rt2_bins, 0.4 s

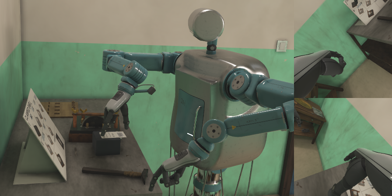R 450 36 1072, 0 0 -100, 92 38 0, 68, tips 15 -10 124, 15 104 124, 7 44 74. L 379 360 988, 0 0 -100, -95 30 0, 0, tips 33 -78 95, 29 -110 121, 5 -40 64. Base. Camera 886 1232 1535, -41 -88 -26, -91 41 6

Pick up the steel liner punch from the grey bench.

0 137 75 104 128 128 105 161 129 141 116 128 113 118 128 128 128 128 128 128 128 128 128 255 128 128 128 128 128 128 128 128 128 128 128 128
